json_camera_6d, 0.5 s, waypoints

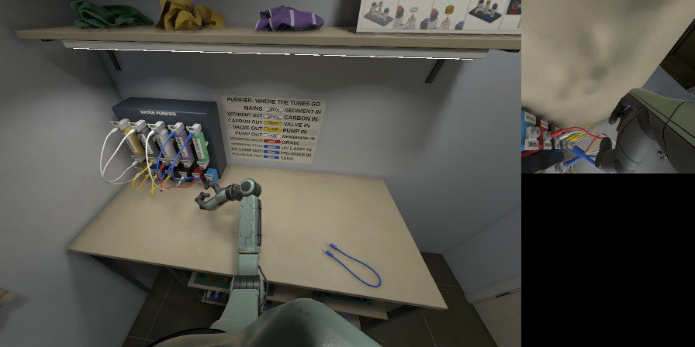R -270 81 826, -80 -41 45, -45 89 0, 16, tips 22 31 129, 23 81 130, 8 52 89, -14 48 80. Base. Head -54 43. Camera 756, 0 -73 -68
{"arm": {"position": [-0.270, 0.081, 0.826], "rotation": [0.402, 0.201, 0.893, -0.454, 0.891, 0.004], "gripper": 0.016, "thumb": [0.022, 0.031, 0.129], "index": [0.023, 0.081, 0.130], "middle": [0.008, 0.052, 0.089], "ring": [-0.014, 0.048, 0.080]}, "base": [0.000, 0.000, 0.000], "head": [-0.944, 0.749]}

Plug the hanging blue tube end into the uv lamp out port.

{"arm": {"position": [-0.280, 0.028, 0.840], "rotation": [0.449, 0.011, 0.894, -0.115, 0.992, 0.046], "gripper": 0.017, "thumb": [0.022, 0.031, 0.129], "index": [0.023, 0.082, 0.130], "middle": [0.008, 0.052, 0.089], "ring": [-0.014, 0.048, 0.079]}, "base": [0.000, 0.000, 0.000], "head": [-0.944, 0.749]}
